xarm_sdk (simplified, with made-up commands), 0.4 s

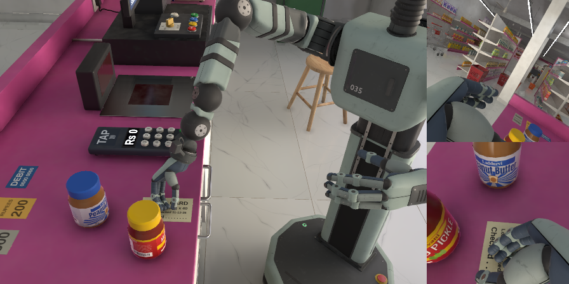R 658 -181 33, 39 61 -69, 42 -78 -45, 22, tips 13 22 105, 18 57 105, 3 57 105, -11 57 102. L 554 165 323, 6 -98 -16, -99 -5 -9, 81, tips 13 10 103, 18 -89 104, 3 -89 105, -11 -90 102. Camera 1002 333 707, -54 -57 -62, -73 69 1
right.set_servo_cartesian([658.1, -180.6, 33.3, -146.5, -34.5, 7.7])
right.set_gripper_position(234)
right.move_thumb(12.8, 22.1, 104.7)
right.move_index(17.5, 56.7, 105.0)
right.move_middle(3.5, 56.9, 105.0)
right.move_ring(-10.8, 57.1, 102.4)
left.set_servo_cartesian([554.4, 165.3, 323.1, -151.1, -79.2, -115.7])
left.set_gripper_position(850)
left.move_thumb(12.6, 10.3, 103.3)
left.move_index(17.8, -89.0, 104.3)
left.move_middle(3.3, -89.5, 105.3)
left.move_ring(-10.6, -90.1, 102.1)

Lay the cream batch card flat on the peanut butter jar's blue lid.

right.set_servo_cartesian([657.9, -180.0, 27.5, -146.5, -34.5, 7.7])
right.set_gripper_position(229)
right.move_thumb(13.0, 22.1, 104.7)
right.move_index(17.5, 56.9, 105.0)
right.move_middle(3.4, 57.1, 105.0)
right.move_ring(-10.9, 57.0, 102.4)
left.set_servo_cartesian([554.0, 165.3, 323.3, -150.9, -79.1, -115.9])
